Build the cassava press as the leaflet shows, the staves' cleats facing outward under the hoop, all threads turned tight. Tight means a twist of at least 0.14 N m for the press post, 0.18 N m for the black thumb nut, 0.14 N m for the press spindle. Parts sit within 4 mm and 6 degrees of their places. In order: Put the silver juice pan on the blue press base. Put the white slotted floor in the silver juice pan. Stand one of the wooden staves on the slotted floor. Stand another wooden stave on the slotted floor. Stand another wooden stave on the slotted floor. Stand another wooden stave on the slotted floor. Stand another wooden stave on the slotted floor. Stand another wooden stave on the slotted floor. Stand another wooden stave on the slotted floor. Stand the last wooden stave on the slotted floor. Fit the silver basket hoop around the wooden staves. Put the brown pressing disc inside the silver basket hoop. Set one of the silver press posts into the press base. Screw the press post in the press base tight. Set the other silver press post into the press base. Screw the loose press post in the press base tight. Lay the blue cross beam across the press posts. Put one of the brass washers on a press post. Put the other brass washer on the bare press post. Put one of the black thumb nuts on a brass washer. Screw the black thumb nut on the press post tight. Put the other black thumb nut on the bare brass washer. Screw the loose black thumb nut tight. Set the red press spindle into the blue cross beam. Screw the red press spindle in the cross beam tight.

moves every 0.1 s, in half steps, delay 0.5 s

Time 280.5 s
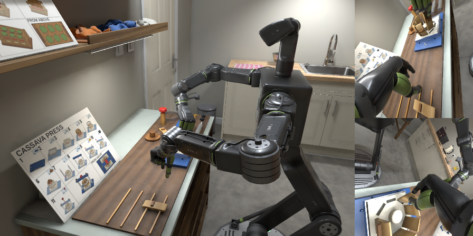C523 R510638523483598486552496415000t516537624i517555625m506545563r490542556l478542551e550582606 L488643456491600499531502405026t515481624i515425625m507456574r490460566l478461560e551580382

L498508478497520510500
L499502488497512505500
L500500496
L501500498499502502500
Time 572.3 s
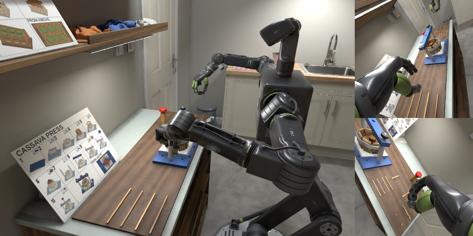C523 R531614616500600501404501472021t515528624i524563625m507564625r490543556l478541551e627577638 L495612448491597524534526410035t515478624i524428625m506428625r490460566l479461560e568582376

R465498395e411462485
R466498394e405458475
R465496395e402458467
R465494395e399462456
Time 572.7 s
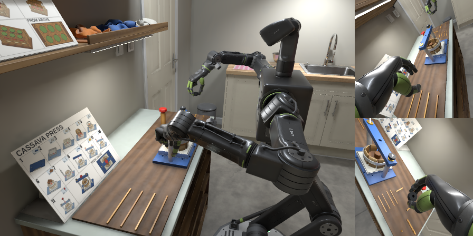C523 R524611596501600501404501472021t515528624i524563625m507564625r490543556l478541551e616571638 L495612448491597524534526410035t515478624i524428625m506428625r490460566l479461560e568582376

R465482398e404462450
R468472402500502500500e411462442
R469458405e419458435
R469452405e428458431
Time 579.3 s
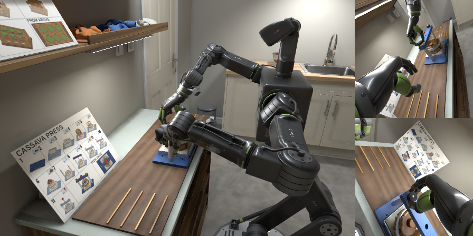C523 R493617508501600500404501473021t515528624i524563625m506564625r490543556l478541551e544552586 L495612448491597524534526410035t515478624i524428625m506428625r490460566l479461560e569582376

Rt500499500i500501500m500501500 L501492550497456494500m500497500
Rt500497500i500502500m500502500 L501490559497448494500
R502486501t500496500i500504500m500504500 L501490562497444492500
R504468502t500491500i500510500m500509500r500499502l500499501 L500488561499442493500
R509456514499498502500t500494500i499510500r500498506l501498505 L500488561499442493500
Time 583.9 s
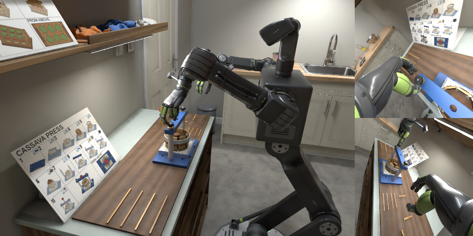C523 R536612608481597482427474437041t515519624i524575625m506575625r490540566l479540559e636581636 L492614508500600500568500573035t515477624i524427625m506428625r490460566l479461559e517541455

Li500505500m500505500
Lt500498500i500501500m500501500
Lt500492499i499502499m500502499r500500499
Lt501487497i499504498m500504497r500500497l501500497
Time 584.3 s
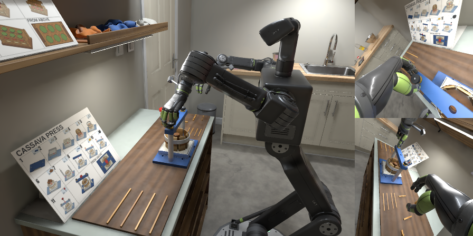C523 R536612608481597482427474437041t515519624i524575625m506575625r490540566l479540559e636581636 L492616508500600500568500573027t515475624i524432625m506433625r490460566l478461560e517542455

Lt501485497i499507498m500506497
L501498498500504500500t501487497m499507497r500500497
L499498497500528500500t501487497i499508498m499508497r500500497l501499498
L499498497500558500500l501499498e505492460
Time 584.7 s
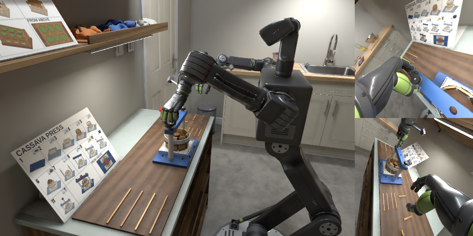C523 R536612608481597482427474437041t515519624i524575625m506575625r490540566l479540559e636580636 L492616508500600500568500574025t515477624i524437626m506437626r490460566l478461559e517542455

L499498497500584500500r500500497l500499498
L499498497500600500500e508502412
L499498497501608498500t500486497m500506498r500499497l500500498
L501498498500608500500e514524397
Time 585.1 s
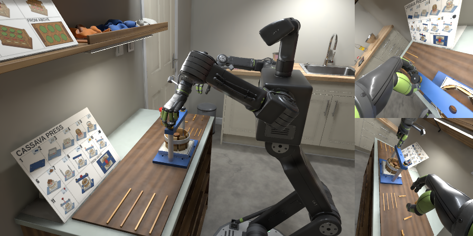C523 R536612608481597482427474437041t515519624i524575625m506575625r490540566l479540559e636581636 L492617508500600500569500573022t515474624i524437625m506437625r490460563l479461557e517542455

L501498498502608501500r500499498l500499498
L501500498502604501500e520526418
L502500496502592501500
L502498496500578500500t499486496r499499499l500499499
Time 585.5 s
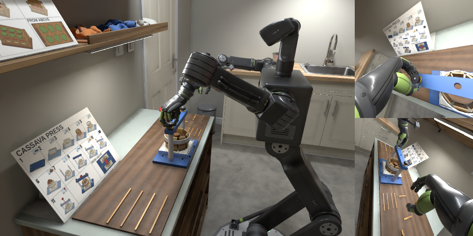C523 R536612608481597482427474437041t515519624i524575625m506575625r490540566l479540559e636581636 L492617509500600500597500524021t516474624i524437625m506438625r490460560l479460554e518541442

L502500496501572498500e503526472
L502500496501570498500e499522484
L502500496501568498500t499487497m500507497r500499499
L502500496501568498500
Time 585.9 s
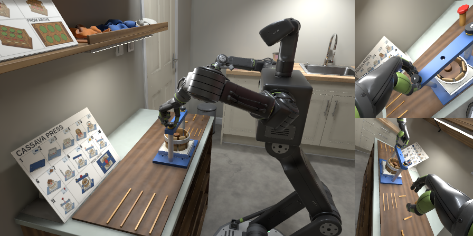C523 R536612608481597482427474437041t515519624i524575625m506575625r490540566l479540559e636581636 L492617509500600500585500448021t516474624i524437625m506438625r490459557l478459552e522547422

L502500496501574498500
L503500495501584498500e472552524
L503500495499592497500
L503500495499602497500
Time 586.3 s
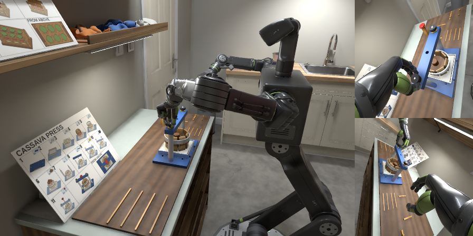C523 R536612608481597482427474437041t515519624i524575625m506575625r490540566l479540559e636581636 L492616509499600500544500410021t516473624i524437625m506437625r490458556l478458551e523551415

L503500495499608497500t498489497e462528584
L503500495499610497500
L503498495498612499500e470512609
L501498494498610499500e480504607
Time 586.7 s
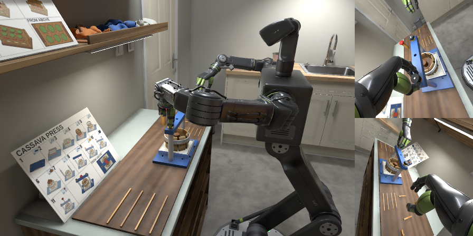C523 R536612608481597482427474437041t515519624i524575625m506575625r490540566l479540559e636581636 L492616509499600500491500400021t516473624i524436625m506437625r490457556l478458551e518562417

L501500494498610499500
L501500494498610499500e496490597
L500498496498596499500t501493498i499506498m501506498e505470582
L500498496496554498500t501498500i500501500m500501500
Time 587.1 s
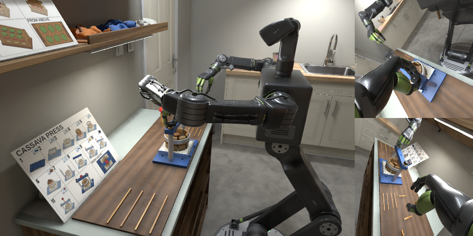C523 R536612608481597482427474437041t515519624i524575625m506575625r490540566l479540559e636581636 L492617509499600501424500435021t514472624i524436625m505436625r490457556l478458551e511568433

Lt501501500i500498500m500498500
Lt500503500i500496500m499496500
L500498496499500502500t500506500i500492500m500493500r500500501l500500501
Lt501505500m500494500r500500503l501502503
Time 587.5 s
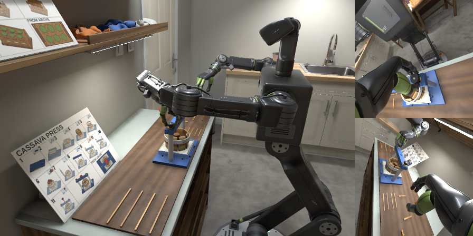C523 R536612608481597482427474437041t515519624i524575625m506575625r490540566l479540559e636580636 L492617509500600502401499511021t513473624i524437625m505436625r490457556l478458551e508568453

Lt501502500i499496500m501496500r500501503l501503504
Lt501500500m501499500r500502507l500501504
Lr500501504l500501502
L505498498501482498500r500500504l500500502e501494494
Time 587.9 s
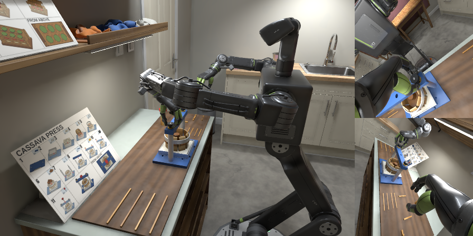C523 R536612608481597482427474437041t515519624i524575625m506575625r490540566l479540559e636580636 L492617508500600501406500535025t513474624i524435625m505433626r490457556l478458551e509566458

L509498500499456497500r500500502
L507498499500426500500r500500502l500500502
L504498497500404500500r500500502e501502426
L502498496501394498500r500500502l501500502
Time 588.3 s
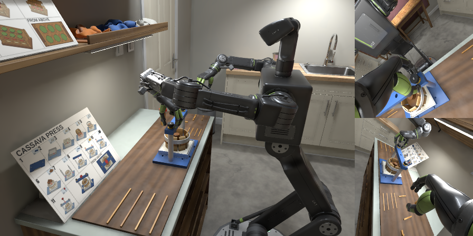C523 R536612608481597482427474437041t515519624i524575625m506575625r490540566l479540559e636581636 L492617509500600501406499535035t514478624i524428625m506427626r490459560l478460555e509565458

L501498498503390499500e515490402
L503498499502388501500
L503496499502390501500e532478404
L501496498502390501500
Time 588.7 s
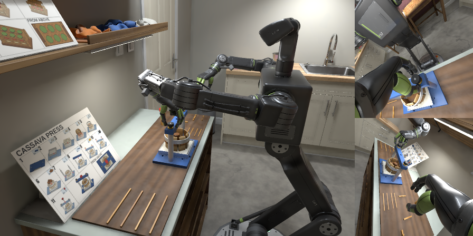C523 R536612608481597482427474437041t515519624i524575625m506575625r490540566l479540559e636581636 L493617509500600500400500505035t514478624i523428625m506428626r490459564l478460557e509565453

L501496498502392501500e541458431
L501498498503402499500e540444453
L501498498503416499500
L501498498502424501500e535420503
